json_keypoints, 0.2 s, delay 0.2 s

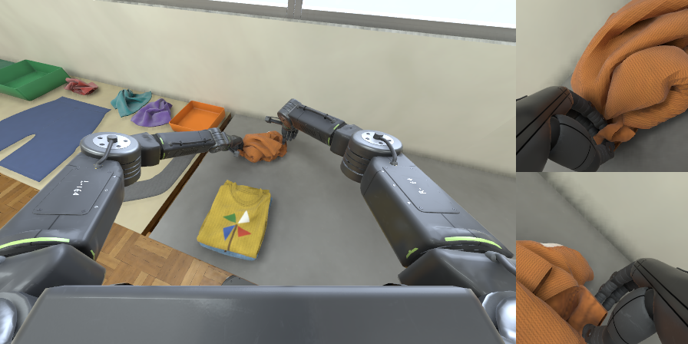R 690 -120 838, -15 6 -99, 93 -33 -16, 24, tips 13 22 104, 18 58 105, 3 59 105, -11 56 102, -23 58 91. L 659 90 793, 9 -4 -100, -90 43 -10, 5, tips 14 -36 100, 18 -52 103, 3 -55 104, -11 -55 102, -23 -57 92. Base. Head 0 54. Camera 128 0 1383, 58 0 -82, 0 -100 0
{"right": {"points": [708.4, -126.2, 956.2, 669.4, -112.2, 841.4, 710.6, -126.9, 834.1], "thumb": [12.8, 21.5, 104.0], "index": [17.5, 58.0, 104.9], "middle": [3.5, 59.0, 105.1], "ring": [-10.7, 56.0, 102.3], "little": [-23.0, 57.6, 91.4]}, "left": {"points": [648.4, 95.4, 912.5, 647.4, 95.7, 791.8, 670.0, 84.8, 794.2], "thumb": [14.0, -35.7, 100.1], "index": [17.8, -51.6, 103.5], "middle": [3.3, -55.4, 103.6], "ring": [-10.7, -54.6, 102.5], "little": [-23.3, -56.7, 92.1]}, "base": [0.0, 0.0, 0.000], "head": [0.001, 0.951]}

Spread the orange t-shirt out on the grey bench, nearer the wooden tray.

{"right": {"points": [709.5, -126.4, 955.5, 671.5, -113.1, 840.7, 708.6, -126.3, 833.9], "thumb": [12.8, 23.3, 104.5], "index": [17.5, 56.2, 104.9], "middle": [3.5, 56.4, 105.7], "ring": [-10.7, 52.7, 102.3], "little": [-23.3, 54.4, 91.4]}, "left": {"points": [647.8, 95.0, 911.1, 653.9, 92.3, 790.9, 671.7, 83.7, 793.6], "thumb": [14.0, -39.7, 99.1], "index": [17.6, -45.8, 102.5], "middle": [3.3, -50.3, 103.4], "ring": [-10.7, -50.3, 102.5], "little": [-23.3, -51.3, 92.1]}}
